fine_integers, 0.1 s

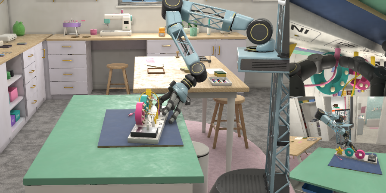R 549 389 858, 65 42 -63, -58 81 -5, 4, tips 0 -16 158, 30 95 176, 0 12 160, -30 99 175. Camera 237 2385 1445, 18 -95 -25, -98 -19 -1
54903,38935,85758,-7142,21505,2754,388,0,-1557,15824,3034,9508,17593,0,1161,16016,-3034,9941,17491

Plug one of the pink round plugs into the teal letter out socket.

54985,39067,85737,-7159,21537,2750,0,0,143,14624,3034,9540,17581,0,-1339,14317,-3034,10009,17451
